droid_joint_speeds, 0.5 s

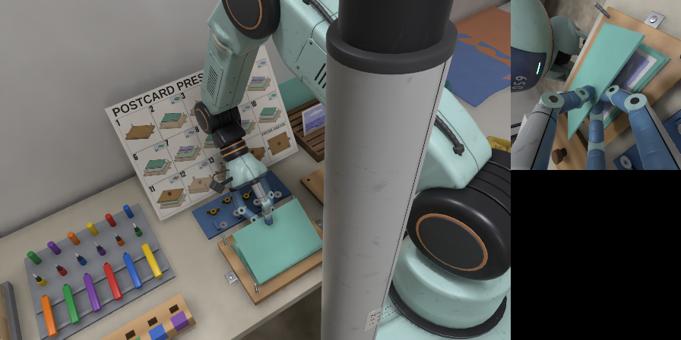R joints -19 52 100 9 69 6, 293 149 865, -71 -7 -70, 70 8 -71, 0, tips 0 -9 146, 6 5 146, -6 5 146. Torso joints 319. Base. Camera -150 318 1559, 63 -22 -75, -42 -90 -8

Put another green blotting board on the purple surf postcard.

[0.01, 0.17, -0.16, -0.01, -0.01, -0.01, 1.00, 0.000, -0.004, 0.003, 0.005, 0.003, 0.003, -0.005, 0.003, 0.004, 0.000, 0.000, 0.000, 0.000]
